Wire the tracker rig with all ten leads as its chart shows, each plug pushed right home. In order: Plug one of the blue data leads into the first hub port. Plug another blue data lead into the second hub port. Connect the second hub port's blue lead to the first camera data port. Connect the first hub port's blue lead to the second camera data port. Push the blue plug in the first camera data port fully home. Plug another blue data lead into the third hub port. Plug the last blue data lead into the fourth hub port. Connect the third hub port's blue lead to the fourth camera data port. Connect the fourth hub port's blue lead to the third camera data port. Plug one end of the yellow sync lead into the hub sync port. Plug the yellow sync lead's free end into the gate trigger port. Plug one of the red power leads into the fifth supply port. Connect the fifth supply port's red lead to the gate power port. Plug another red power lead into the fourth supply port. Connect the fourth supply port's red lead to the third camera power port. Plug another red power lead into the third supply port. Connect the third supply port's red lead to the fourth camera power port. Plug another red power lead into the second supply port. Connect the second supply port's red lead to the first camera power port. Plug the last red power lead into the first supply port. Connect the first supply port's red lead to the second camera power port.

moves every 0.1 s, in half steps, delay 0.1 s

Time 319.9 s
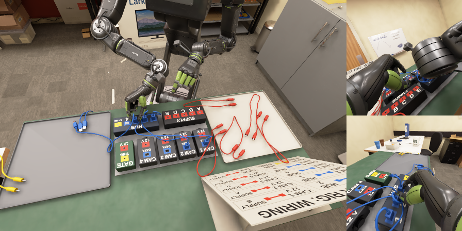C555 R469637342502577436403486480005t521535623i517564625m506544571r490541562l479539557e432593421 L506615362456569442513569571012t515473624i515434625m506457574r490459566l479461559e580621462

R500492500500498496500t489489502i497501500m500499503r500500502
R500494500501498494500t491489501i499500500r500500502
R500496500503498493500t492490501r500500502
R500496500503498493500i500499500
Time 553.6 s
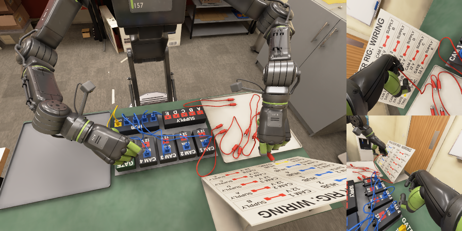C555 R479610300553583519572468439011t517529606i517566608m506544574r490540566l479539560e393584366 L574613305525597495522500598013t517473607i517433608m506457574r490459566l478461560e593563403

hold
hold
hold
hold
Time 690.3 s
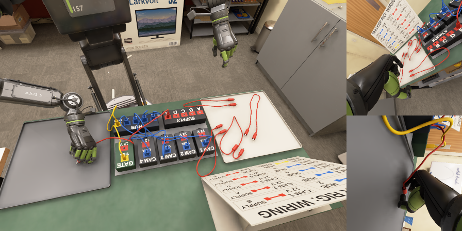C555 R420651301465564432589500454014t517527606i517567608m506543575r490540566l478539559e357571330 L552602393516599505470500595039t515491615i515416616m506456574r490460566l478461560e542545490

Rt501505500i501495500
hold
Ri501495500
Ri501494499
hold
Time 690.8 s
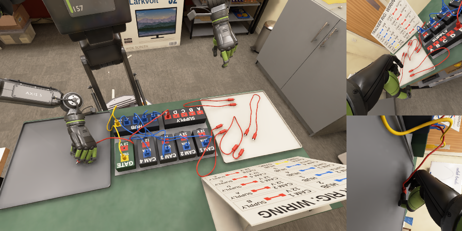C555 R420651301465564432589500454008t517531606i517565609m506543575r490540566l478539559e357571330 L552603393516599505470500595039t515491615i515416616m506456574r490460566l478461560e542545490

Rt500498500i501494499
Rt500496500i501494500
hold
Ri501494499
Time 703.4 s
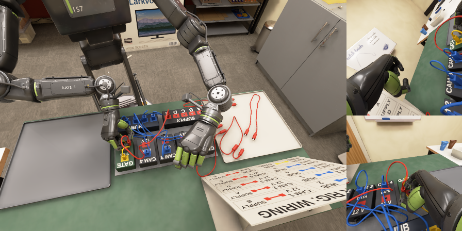C555 R467635312555579472465491407002t518533607i518556609m506545563r490543556l478542551e375589336 L513616288487584447560549563013t517473607i517433608m506457575r490460566l479461560e521578400

hold
R498494501
R498486501
R500476500
R500468500
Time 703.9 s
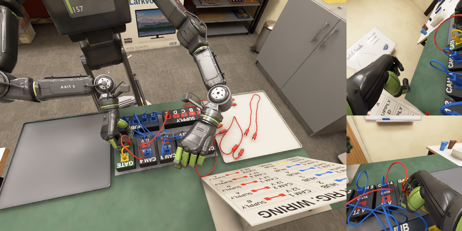C555 R467634312555579472465491407002t518533607i518556609m506545563r490543556l478542551e375589336 L513616288487584447560549563013t517473607i517433608m506457575r490460566l479461560e521578400

R501464502
R499466503
R498474501
R498482501
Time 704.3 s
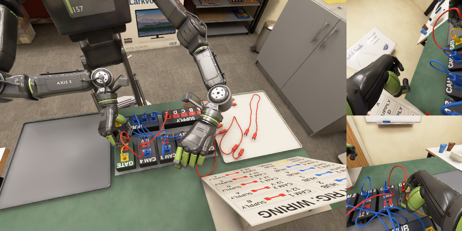C555 R467626312555579472465491407002t518533607i518556610m506545563r490543556l478542551e375586334 L513616288487584447560549563013t517473607i517433608m506457575r490460566l479461560e521578400

R498490501e504490495
hold
hold
hold
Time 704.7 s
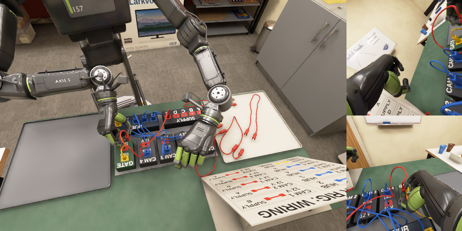C555 R467625312555579472465491407002t518533607i518556610m506545563r490543556l478542551e375585334 L513616288487584447560549563013t517473607i517433608m506457575r490460566l479461560e521578400

R492500498
R482502494
R469504488
R462508488
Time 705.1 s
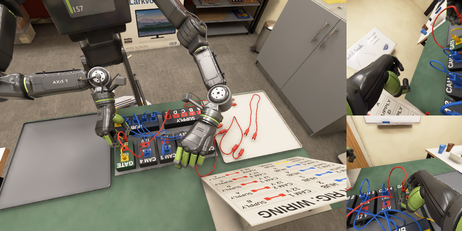C555 R464626311555579472465491407002t518533607i518556610m506545563r490543556l478542551e371585334 L513616288487584447560549563013t517473607i517433608m506457575r490460566l479461560e521578400

R468516489
R480524494
R492532498e498506504
R498532501
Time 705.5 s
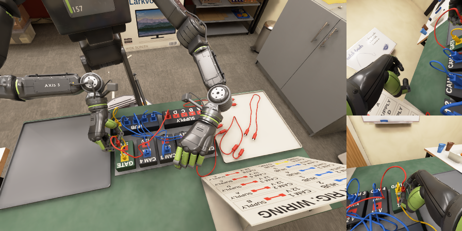C555 R459631309555579472465491407002t518533607i518556610m506545563r490543556l478542551e367586334 L513616288487584447560549563013t517473607i517433608m506457575r490460566l479461560e521578400

R504522502
R505512504
R509506506
R510502508
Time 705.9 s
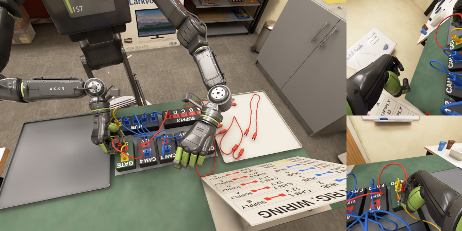C555 R460636309555579472465491407002t518533607i518556610m506545563r490543556l478542551e368588335 L513616288487584447560549563013t517473607i517433608m506457575r490460566l479461560e521578400

R508498505
R504496502
hold
R499498503
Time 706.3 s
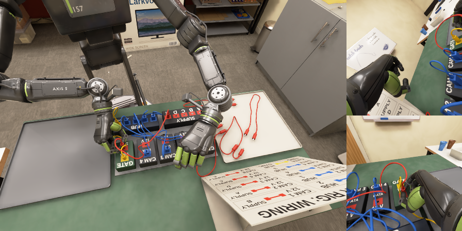C555 R462636310555579472465491407002t518533607i518556610m506545563r490543556l478542551e370588336 L513616288487584447560549563013t517473607i517433608m506457575r490460566l479461560e521578400

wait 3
R499500503
R499504503
R499506503497502499500
R498504501
R498504501t500507496i502489494
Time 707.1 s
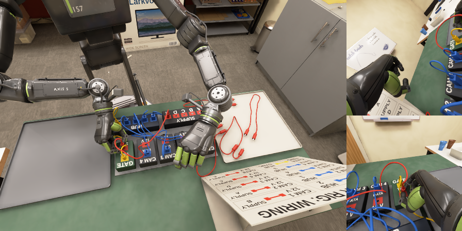C555 R462637310555578470464490407002t518533607i518555609m506545563r490543556l478542551e370589336 L513616288487584447560549563013t517473607i517433608m506457575r490460566l479461560e521578400

Rt500509495i502488493
Rt500510494i503487492
Rt500512493i502485491
R499500498t501513493i501484490
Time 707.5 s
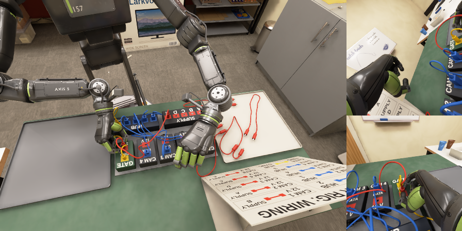C555 R462637310555578470464490407002t518533607i521555610m506545563r490543556l478542551e370589336 L513616288487584447560549563013t517473607i517433608m506457575r490460566l479461560e520578400

Rt501514492i503483489
hold
Rt501515491
Ri504483488
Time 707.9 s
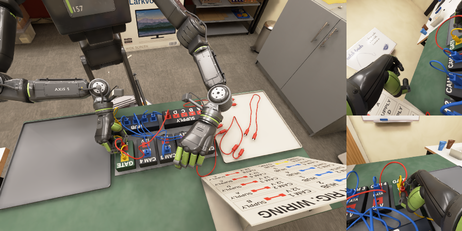C555 R462637310555578470464490407002t518533608i518555610m506545563r490543556l478542551e370589336 L513615288487584447560549563013t517473607i517433608m506457575r490460566l479461560e520578400

R498502501t503523485i506477482
R498504501498500501500t503525482i506474479
R497508502498500504500t503526481i507474478
R497512502498500504500
R495516503496500505500
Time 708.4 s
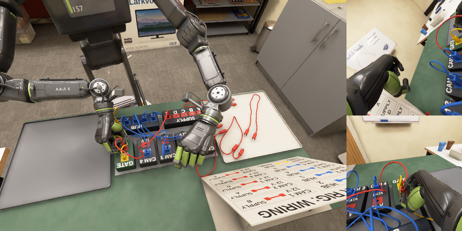C555 R462637310554578469465488407002t518533608i518555610m506545563r490543556l478542551e371590337 L513615288487584446560549563013t517473607i517433608m506457575r490460566l479461560e520578400

R494520501496500505500
R494524501496500505500
R494526501496500505500
R494526501
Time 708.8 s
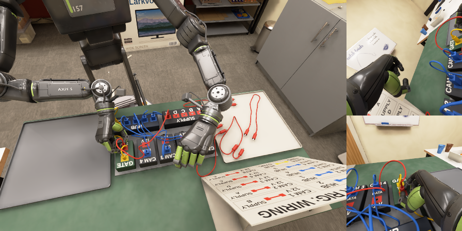C555 R461638310553578466465484408001t521534607i518556610m506545563r490543556l478542551e371590337 L513615288487583446560549563013t517473607i517433608m506457575r490460566l479461560e520578399

R494526501499500506500
hold
Rt500522487i507471476
hold
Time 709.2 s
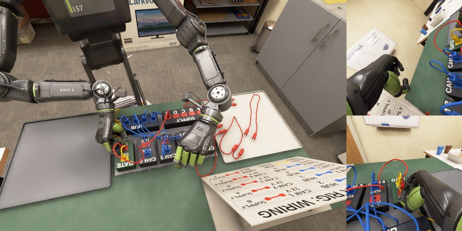C555 R461640310552578465465482408000t521539601i518557611m506545563r490543556l478542551e372591337 L513615288487584447560549563013t517473607i517433608m506457575r490460566l479461560e520578399

Rt501511497i506478480
Rt500505504i504484486
Rt500506504i504484485
hold
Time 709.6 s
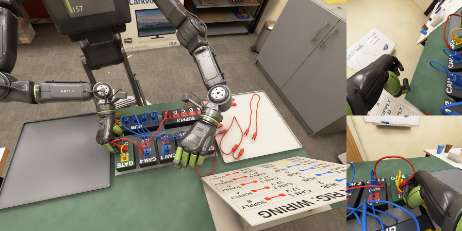C555 R461641311551579466465482408000t520552593i521544605m506544563r490543556l478542551e372592338 L513615288487584447560549563013t517473607i517433608m506457575r490460566l479461560e520578399

hold
Rt501506502
hold
hold
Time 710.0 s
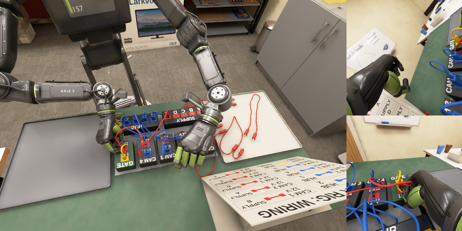C555 R461641311551579466465482408000t520552594i520544605m506545563r490543556l478542551e372592338 L513615288487584447560549563013t517473607i517433608m506457575r490460566l479461560e520578400

R497496499
R497492499500500500500e501492494
hold
Rt500502504i504486486m500501499r500501499
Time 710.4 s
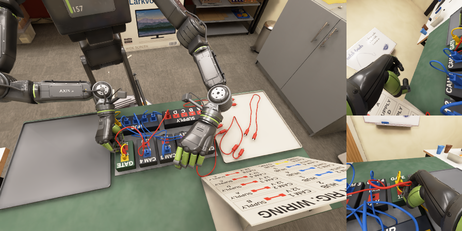C555 R460641310551579466465483408000t520552594i520544605m506545563r490543556l478542551e372591337 L513616288487584447560549563013t517473607i517433608m506457575r490460566l479461560e520578400

Rt500499506i503489490m500501498l500500499
Rt499495508i502492493
Ri502493494
Rt499496508m500500501
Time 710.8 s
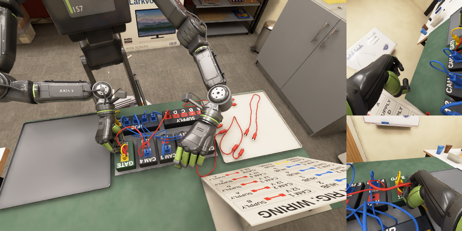C555 R460641310551579466465482408000t519551594i520544606m506546561r490543555l478542550e372591337 L513616288487584447560549563013t517473607i517433608m506457575r490460566l479461560e521578400

Rt499495508i501495494m500500502r499500501l501500501
R498502501t499488510i500505498m500499505r500499502l501498502
R497502502t498480511i498516500m500498509r500496506l501498505
R490498504i498519500m500499508r500497510l501498505
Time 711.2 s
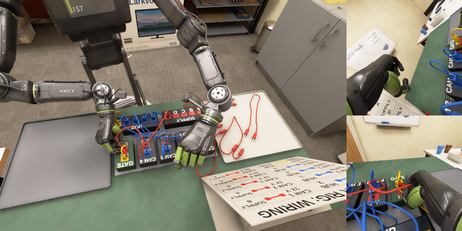C555 R460641310551579466465482408000t519550595i520548607m506545565r490543556l478541551e372591337 L513616288487584447560549563013t517473607i517433608m506457575r490460566l479461560e521578400

R483492506t499480510i498515500m500500506l500499504
R475488509t499484506m500501503
R470476509t498487504m500500503l500500502
R472460508t499495502
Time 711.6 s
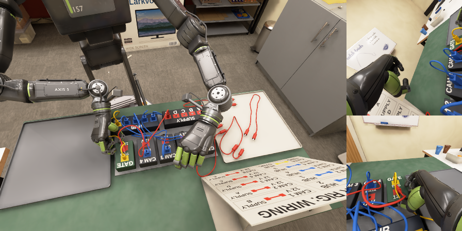C555 R456639311551579466465483408012t518527606i518565608m506544572r490540566l478539556e368590337 L513616288487584447560549563013t517473607i517433608m506457575r490460566l479461560e520578400

R475446509t500502500e475474487
R476436508l500500502e479468485
R482440504t500504499e483472487
R488456503t500502499
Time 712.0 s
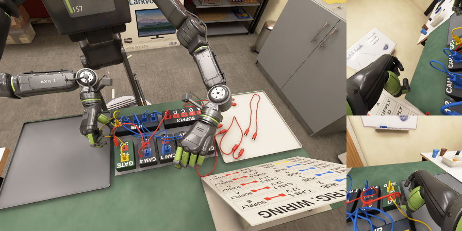C555 R451627313551579466465483408013t517527607i518566608m506544574r490540566l478539558e362585335 L513615288487584447560549563013t517473607i517433608m506457575r490460566l479461560e521578400

R493474504l501500501
hold
R498496501
hold
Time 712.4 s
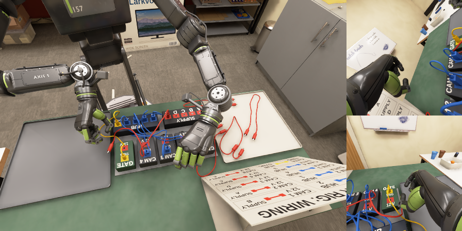C555 R449623313551579466465482408011t517528606i518566608m506544574r490540566l479539560e360583334 L513616288487584447560549563013t517473607i517433608m506457575r490460566l479461560e520578400

hold
hold
hold
hold
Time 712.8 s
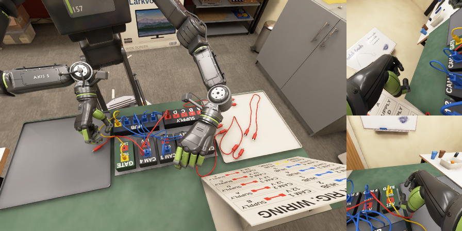C555 R449623313551579466465482408011t517528606i518566608m506544574r490540566l479539560e360582334 L513616288487584447560549563013t517473607i517433608m506457575r490460566l479461560e521578400

R500498500t500498500i500501500
R500500486503496505500
R500502469505492511500
R497504457506486517500
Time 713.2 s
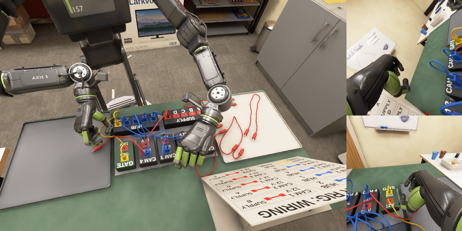C555 R449623310549581468468483407013t517527606i518567608m506544574r490540566l479539560e360582333 L513615288487584447560549563013t517473607i517433608m506457575r490460566l479461560e520578400

R494508457509480523500
R491508466510478524500
R489508479509478525500e494466487
R488508491507476526500
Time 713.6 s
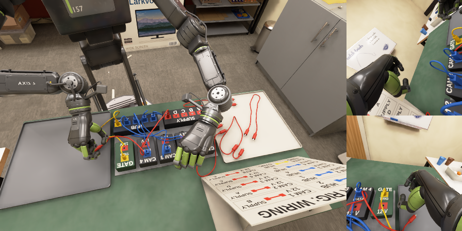C555 R448626302538590480485485402014t517527606i518567608m506544574r490540566l479539560e358576331 L513616288487584447560549563013t517473607i517433608m506457575r490460566l479461560e521578400

R486506497507474526500
R489506505506472525500
R490506506503472524500
R489506509503474524500
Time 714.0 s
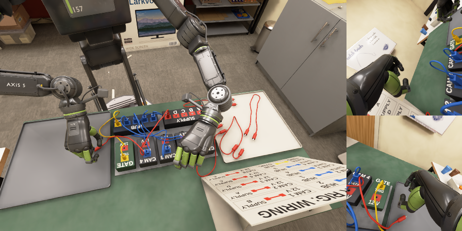C555 R445628302523597490507488401014t517527606i518567608m506544574r490540566l479539560e356570329 L513616288487584447560549563013t517473607i517433608m506457575r490460566l479461560e521578400

R489506509501474525500
R489506509500472523500
R490506511500472523500e506480494
R490506514499474524500e507480493
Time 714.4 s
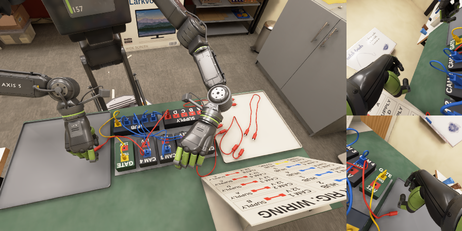C555 R442630304506600493529492405014t517527606i518567608m506544574r490540566l479539560e356567328 L513616288487584447560549563013t517473607i517433608m506457575r490460566l479461560e521578400

R489506516496474524500e509486495
R486508523494474525500
R484508531493474523500
R485508540493474523500
